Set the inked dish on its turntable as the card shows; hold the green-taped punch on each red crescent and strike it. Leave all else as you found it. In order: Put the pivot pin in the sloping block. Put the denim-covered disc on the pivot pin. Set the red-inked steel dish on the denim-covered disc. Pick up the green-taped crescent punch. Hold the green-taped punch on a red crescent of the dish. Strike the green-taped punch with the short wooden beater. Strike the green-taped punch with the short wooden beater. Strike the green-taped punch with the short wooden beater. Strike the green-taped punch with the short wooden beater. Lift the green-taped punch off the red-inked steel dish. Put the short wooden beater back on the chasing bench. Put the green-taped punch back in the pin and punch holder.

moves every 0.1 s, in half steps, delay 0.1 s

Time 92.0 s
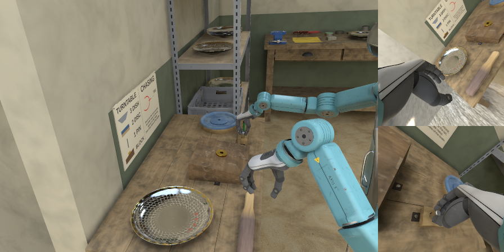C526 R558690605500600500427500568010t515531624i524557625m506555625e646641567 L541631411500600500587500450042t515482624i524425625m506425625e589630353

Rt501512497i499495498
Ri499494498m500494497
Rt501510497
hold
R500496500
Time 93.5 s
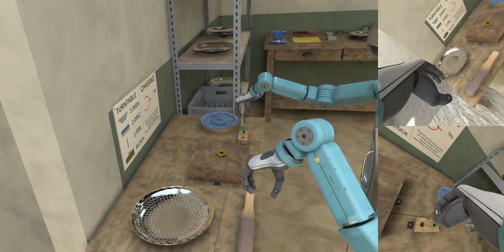C526 R555663599498600501423498564008t516533624i524557625m507555625e644633571 L541631411500600500587500450042t515482624i524425625m506425625e589630353

R453500404504472506500
R453502404503472508500
R453502404503474508500
R452502406503474508500
R452500406503472508500e474500470
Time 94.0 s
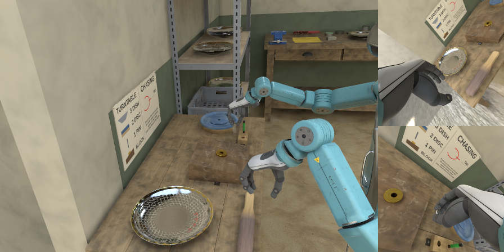C526 R542662574491600503410491543008t516533624i524557625m507555625e639636564 L541631411500600500587500450042t515482624i524425625m506425625e589630353

R452504408503472508500e474498470
R454516415503474508500
R457532425504478506500
R469540456502486504500
R485540485
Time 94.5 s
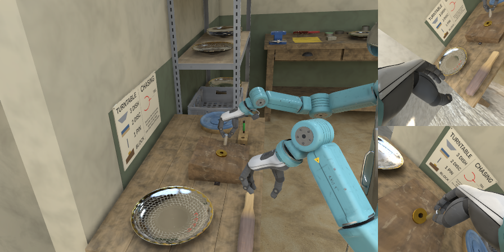C526 R530665551484599504404483521008t516533624i524557625m507555625e632637554 L541631411500600500587500450042t515482624i524425625m506425625e589630353

R496526500
hold
R500500500
hold
hold
R500504502
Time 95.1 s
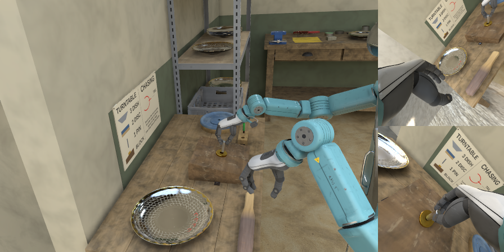C526 R528671549483598504403483519008t516533624i524557625m507555625e631639552 L541630411500600500587500450042t515482624i524425625m506425625e589630353

R498510502m499495498
R498512500502500502500
R498510500
R498510500
R498512500
